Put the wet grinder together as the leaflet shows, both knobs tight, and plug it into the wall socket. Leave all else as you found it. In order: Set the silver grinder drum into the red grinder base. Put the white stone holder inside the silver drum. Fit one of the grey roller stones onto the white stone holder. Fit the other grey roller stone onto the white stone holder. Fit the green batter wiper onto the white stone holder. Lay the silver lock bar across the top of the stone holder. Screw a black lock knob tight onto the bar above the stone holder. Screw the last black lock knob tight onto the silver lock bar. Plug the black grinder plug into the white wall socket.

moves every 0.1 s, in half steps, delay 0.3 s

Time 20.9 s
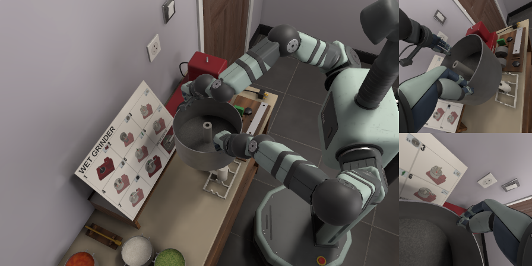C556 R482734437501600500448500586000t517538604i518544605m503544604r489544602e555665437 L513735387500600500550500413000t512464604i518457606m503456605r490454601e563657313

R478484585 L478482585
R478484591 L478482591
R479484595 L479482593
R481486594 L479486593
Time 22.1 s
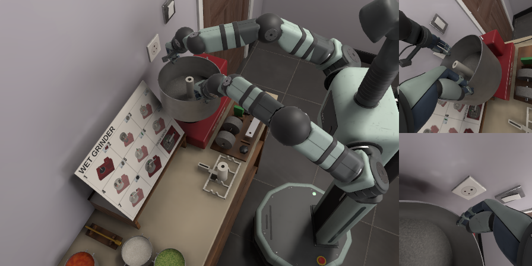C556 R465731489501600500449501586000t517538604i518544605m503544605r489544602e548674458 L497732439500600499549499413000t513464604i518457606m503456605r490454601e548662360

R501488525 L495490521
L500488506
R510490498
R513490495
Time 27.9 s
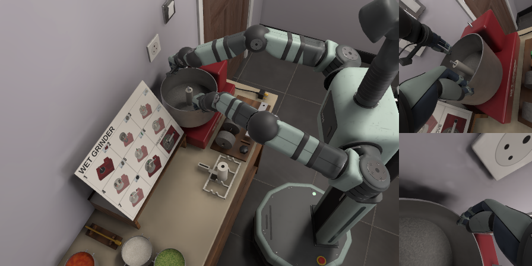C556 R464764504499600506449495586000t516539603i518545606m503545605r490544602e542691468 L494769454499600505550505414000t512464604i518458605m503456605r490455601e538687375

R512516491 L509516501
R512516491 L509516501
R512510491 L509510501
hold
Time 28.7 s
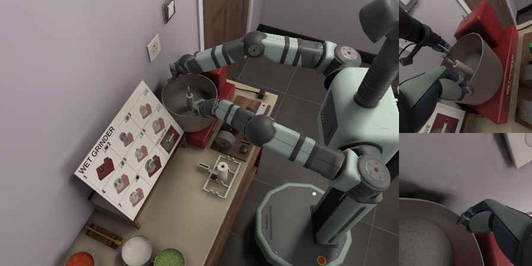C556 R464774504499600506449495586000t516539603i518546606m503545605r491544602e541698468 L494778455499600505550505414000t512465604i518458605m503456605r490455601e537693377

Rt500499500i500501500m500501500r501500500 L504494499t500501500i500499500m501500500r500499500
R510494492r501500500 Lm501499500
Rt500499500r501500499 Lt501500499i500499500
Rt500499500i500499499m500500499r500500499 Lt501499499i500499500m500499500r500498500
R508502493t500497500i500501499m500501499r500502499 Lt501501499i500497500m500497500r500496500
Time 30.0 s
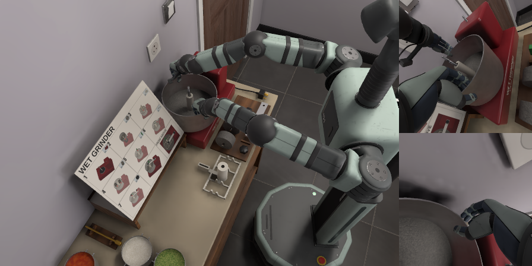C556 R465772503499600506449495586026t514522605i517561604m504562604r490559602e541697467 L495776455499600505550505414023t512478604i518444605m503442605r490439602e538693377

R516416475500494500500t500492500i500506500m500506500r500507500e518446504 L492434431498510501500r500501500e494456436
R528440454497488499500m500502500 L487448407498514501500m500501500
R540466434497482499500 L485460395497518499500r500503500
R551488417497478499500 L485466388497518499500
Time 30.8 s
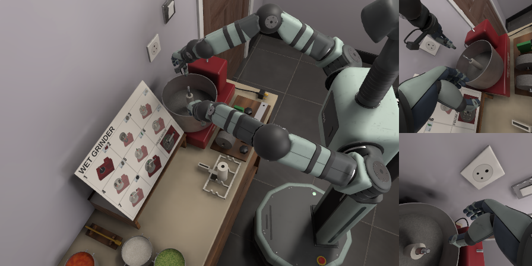C556 R472749491499600504439496579060t513503604i517575605m504576605r490576602e551672470 L491753430499600504538504408045t512489604i518432606m503432605r490431602e539673353

R554512403497474499500 L485466388497518499500
R552518404497474499500 L483466389497518499500
R550526405497476499500 L484466393497518499500
R547532406497478499500 L487470400498516501500
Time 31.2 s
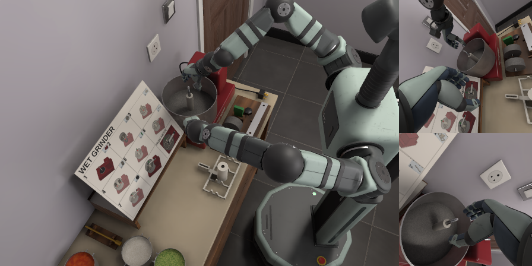C556 R484751471499600501425499566060t513503604i517575605m504576605r490576602e557663470 L488746407499600503526503404045t512489604i518432606m503432605r490431602e542669337

R544538405499478498500 L489474412498514501500
R542540406499480498500 L492478433497510499500
R543540408500480500500 L494484455497506499500
R543540408498480501500 L498492477498504501500
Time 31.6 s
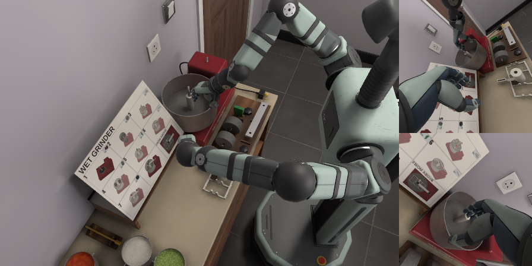C556 R494756451500600500414500551060t513503604i517575605m504576605r490576602e557661465 L484739384500600501514501401045t512489604i518432606m503432605r490431602e546667326

R543538408498478501500
R543538409500478500500
R543540409500480500500e485534437
R540544413500482500500 L503498503
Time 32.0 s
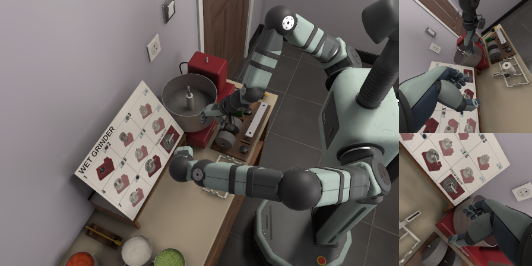C556 R503764431500600500408500538060t513503604i517575605m504576605r490576602e554664453 L483736373500600500508500400045t512489604i518432606m503432605r490431602e547667323

R536548423498482501500e480550452
R525556446498486501500e470566475
R516562473e461578499
R508556493e466572512
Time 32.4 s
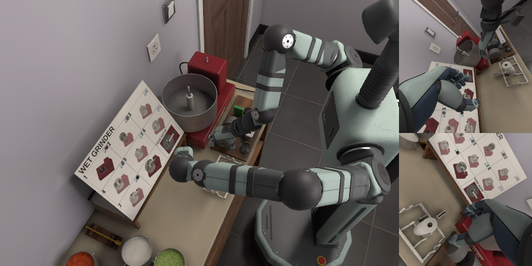C556 R511773412500600500403500524060t513503604i517575605m504576605r490576602e552670439 L483736373500600500508500400045t512489604i518432606m503432605r490431602e547667323

R504542500e476558515
R503522501e487534511
R503506501
hold
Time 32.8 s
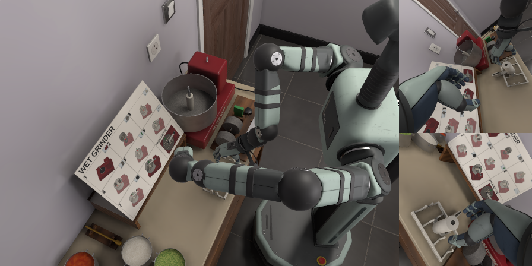C556 R515785404500600500402500518060t513503604i517575605m504576605r490576602e545684436 L482736374500600500508500400045t512489604i518432606m503432605r490431602e547667323

hold
hold
R501500504
R500500504
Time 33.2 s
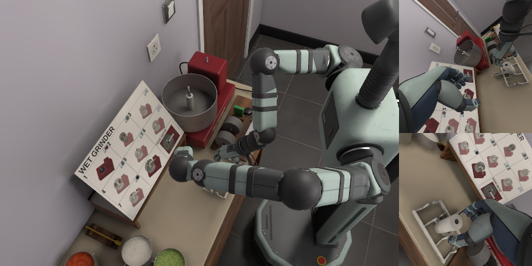C556 R515788404500600500402500518060t513503604i517575605m504576605r490576602e544688437 L483736374500600500508500400045t512489604i518432606m503432605r490431602e548667323

R498502505
R498502505
R498502505 L503498503
hold
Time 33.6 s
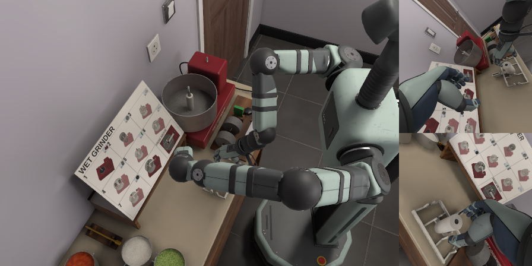C556 R515789404500600500402500518060t513503604i517575605m504576605r490576602e544688437 L482736374500600500508500400045t512489604i518432606m503432605r490431602e547667323

hold
hold
R496518501t500501500i500499500m500499500r500499500
R488536502
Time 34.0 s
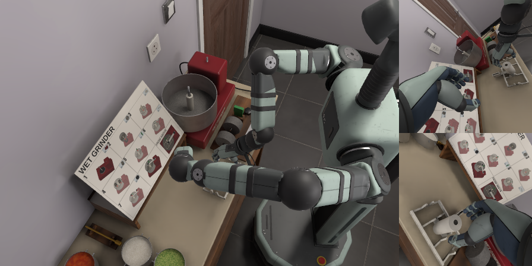C556 R514789405500600500402500518060t513503604i517575605m504576605r490576602e543689438 L483736374500600500508500400045t512489604i518432606m503432605r490431602e547667323

R488544502
R492542501
R498540501e491544505
R503534501e490546514
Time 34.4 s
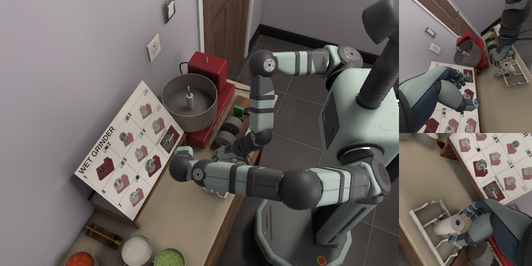C556 R512793405500600500402500518059t512503604i517575605m504575605r490576602e543692437 L483736374500600500508500400045t512489604i518432606m503432605r490431602e547667323

R503520503e494530513
Re498512505
R503500501500498500500
hold
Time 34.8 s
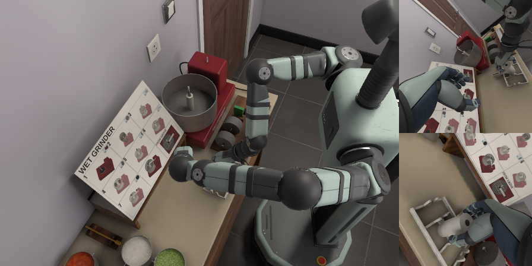C556 R511801405500600500402500518058t512504604i517575605m504575605r490575602e541700438 L482736374500600500508500400045t512489604i518432606m503432605r490431602e547667323

hold
R503498501
hold
R503496501
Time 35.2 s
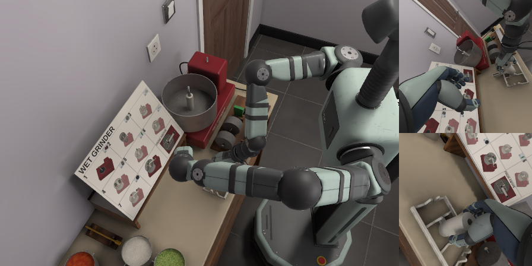C556 R511803405500600500402500518058t512504604i517575605m504575605r490575602e541702438 L483736374500600500508500400045t512489604i518432606m503432605r490431602e547667323

R504496499
hold
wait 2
Rt500503500i500496500m500497500r500497500
Rt500505500i500495500m500495500r500495500
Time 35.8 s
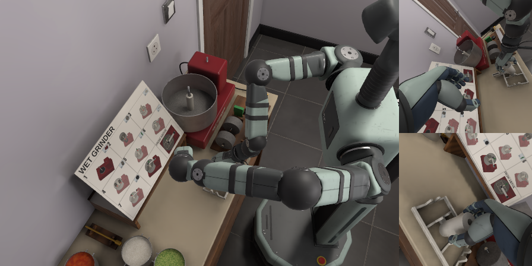C556 R511802404500600500402500518058t512504604i517575605m504575605r490575602e541701438 L483736374500600500508500400045t512489604i518432606m503432605r490431602e547667323

Rt500505500i500495500m500495500
Rt500505500i500495500m500495500r500495500
Rt500504500i500495500m500495500r500495500
Rt500504500i500495500m500495500r500495500
Rt500504500i500495500m500495500r500495500
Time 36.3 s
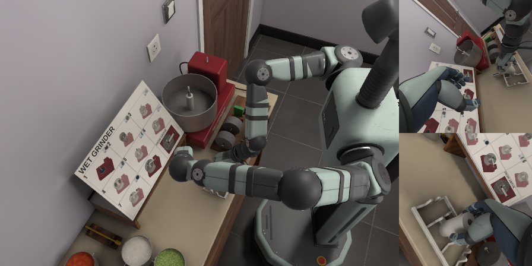C556 R511802404500600500402500518050t513507604i517570605m504571605r490571602e541701438 L483736374500600500508500400045t512489604i518432605m503432605r490431602e547667323

Rt500504500i500495500m499500500r500495500
Rt500504500i500495500m500501500r500495500
Rt500504500i500495500r500495500
Rt500501500i500499500m500499500r500495500
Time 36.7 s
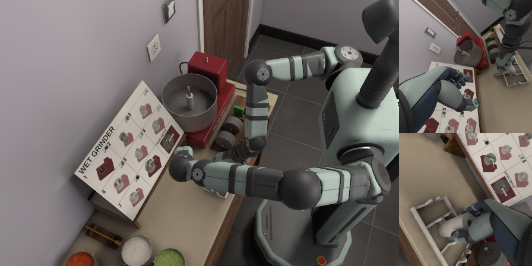C556 R511802404500600500402500518039t513513605i517564605m504565605r490565602e541701438 L483736374500600500508500400045t512489604i518432606m503432605r490431602e547667323

Rt500507499i500496499m500497499r500497500
Rt501515497i500492498m500495499
Rt502520495i500488497m500494499
Rt502520495
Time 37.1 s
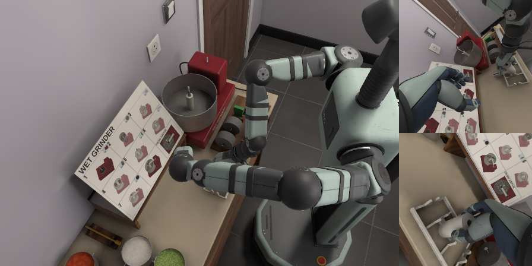C556 R511802404500600500402500518037t513514605i517562606m503566605r490559602e541701438 L483736374500600500508500400045t512489604i518432606m503432605r490431602e547667323

Rt501520495i500487497m500493499r500498500
R503488501t501516497i499488498m500494499
R504470499t501515497i499489498
R503446501r500497499
R500426506
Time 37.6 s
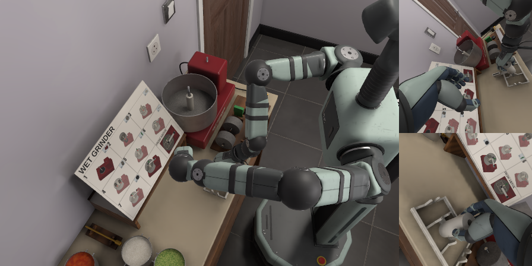C556 R511802404500600500402500518033t513517604i518561605m503564605r490558602e541701438 L483736374500600500508500400045t512489604i518432606m503432605r490431602e547667323

R495410517t501518496i500488497
R491400527t501521495i500487497m501494499
R489396534t501523494i500486496m501493498
R488396536e525432561
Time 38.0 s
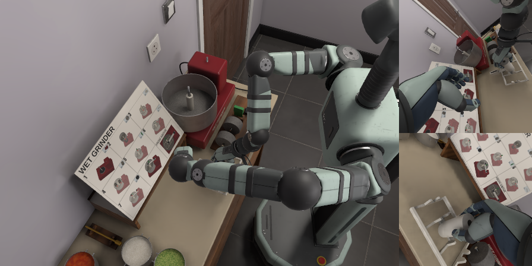C556 R511790405500600500402500518033t513516604i517561606m503563605r489557602e542694440 L482736374500600500508500400045t512489604i518432606m503432605r490431602e547667323

R487396535i499486496
R487396535
R487394535
R487396535499500498500
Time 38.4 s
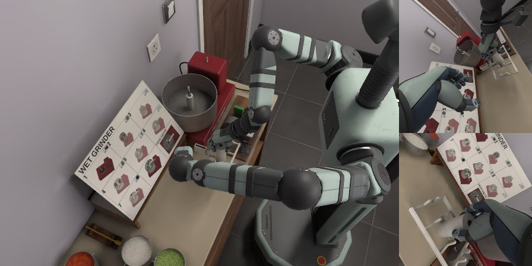C556 R508769411500600500402500518032t513516604i518560605m504563605r489556602e546678450 L483736374500600500508500400045t512489604i518432606m503432605r490431602e547667323

R485406542
R481424552
R474448567
R466472583e516508567
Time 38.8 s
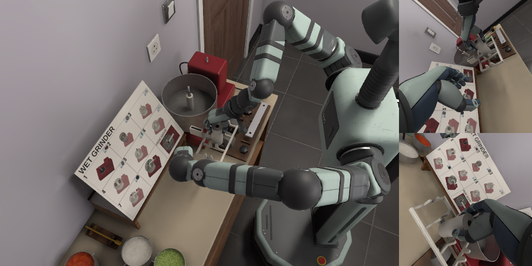C556 R505748418501600499402501517032t513516604i518560605m504563605r489556602e554665461 L483736374500600500508500400045t512489604i518432606m503432605r490431602e547667323

R462488595
R463498601
R461500602
R462500599
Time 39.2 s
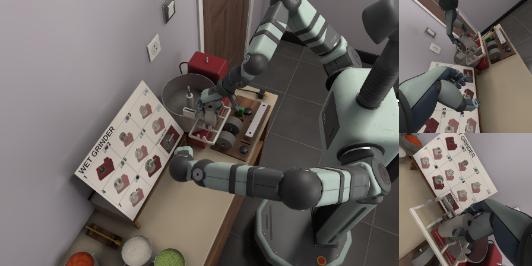C556 R498738433501600499402501517032t513516604i518560605m504563605r489556602e560661474 L483736374500600500508500400045t512489604i518432606m503432605r490431602e547667323

R462500599
R461500597
R462500593
R467498585e501526527
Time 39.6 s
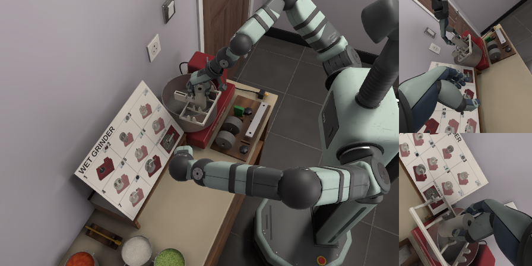C556 R489739454501600499402501517032t513516604i518560605m504563605r489556602e563665487 L483736374500600500508500400045t512489604i518432606m503432605r490431602e547667323

R474498567
R481498547 L504500499
R490498529
hold
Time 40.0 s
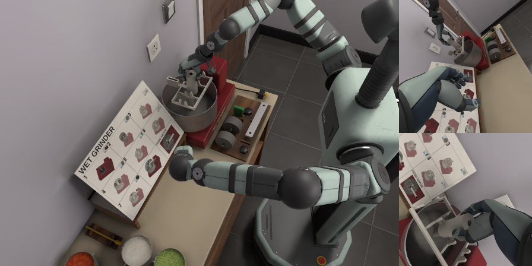C556 R481739473501600499402501518032t513516604i518560605m504563605r489556602e566670495 L482736374500600500508500400045t512489604i518432606m503432605r490431602e547667323

hold
hold
hold
hold
